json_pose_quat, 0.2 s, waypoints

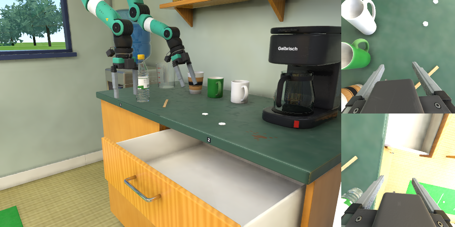R 385 -96 82, 0 0 -100, 0 -100 0, 80. L 432 224 86, 42 2 -91, 6 -100 0, 80. Base. Camera 1216 -695 286, -67 68 -28, 71 70 -1
{"right": {"position": [0.385, -0.096, 0.082], "rotation": [0.001, 1.000, 0.000, 0.000], "gripper": 0.080}, "left": {"position": [0.432, 0.224, 0.086], "rotation": [0.006, -0.976, -0.030, -0.216], "gripper": 0.080}, "base": [0.000, 0.000, 0.000]}

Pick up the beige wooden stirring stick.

{"right": {"position": [0.385, -0.097, 0.082], "rotation": [0.000, 1.000, 0.000, 0.000]}, "left": {"rotation": [0.007, -0.976, -0.030, -0.216]}, "base": [0.028, -0.037, 0.069]}
